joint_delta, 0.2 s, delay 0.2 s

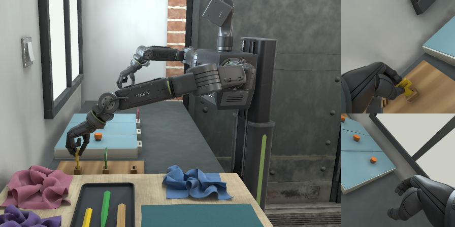R joints 90 102 -85 126 80 -59 22, 410 -398 152, 0 1 -100, 99 10 0, 39, tips 13 13 104, 20 65 105, 6 66 105, -9 34 55, -18 33 50. L joints 99 48 -117 71 90 -33 18, 677 316 78, 8 -1 -100, -98 18 -8, 0, tips 13 -32 104, 20 -44 105, 6 -45 105, -8 -33 50, -18 -33 45. Torso joints 644. Base. Camera 695 1467 501, -26 -93 -25, -96 26 3

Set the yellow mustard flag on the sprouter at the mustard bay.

R500500500500500500500501t500500500r500500500l500500500 L505501502502502493499500t503479491i497510496m499510495r500499498l500499499 B500500500
